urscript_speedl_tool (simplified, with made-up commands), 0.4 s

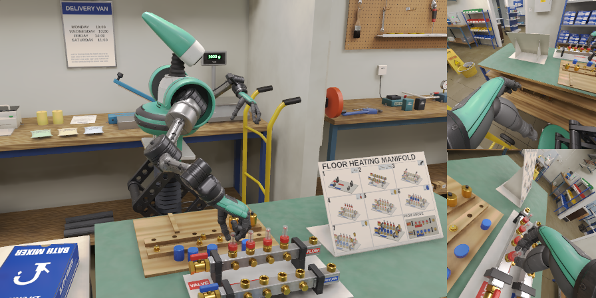R 31 576 997, -1 100 0, 97 1 25, 9, tips 14 34 125, 24 58 125, 7 57 125, -10 40 65, -21 39 59. L 97 461 1846, -25 84 -47, -86 3 52, 96, tips 15 12 123, 21 -106 124, 4 -106 125, -13 -107 122, -28 -104 102. Base. Camera 724, 0 31 95, 100 -1 0

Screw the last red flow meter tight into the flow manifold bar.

right: speedl(in_tool([0.002, -0.001, 0.000, 0.01, 0.00, 1.95]), a=5)
right: rq_move(255)
right: set_thumb([0.001, 0.019, -0.007])
right: set_index([-0.004, -0.011, -0.003])
right: set_middle([-0.002, -0.008, -0.005])
right: set_ring([0.000, 0.000, -0.011])
right: set_little([0.001, 0.000, -0.008])
left: speedl(in_tool([0.000, 0.000, 0.000, 0.00, 0.00, 0.00]), a=5)
left: rq_move(0)
left: set_thumb([0.000, 0.000, 0.000])
left: set_index([0.000, 0.000, 0.000])
left: set_middle([0.000, 0.000, 0.000])
left: set_ring([0.000, 0.000, 0.000])
left: set_little([0.000, 0.000, 0.000])
set_base([0.000, 0.000, 0.000])
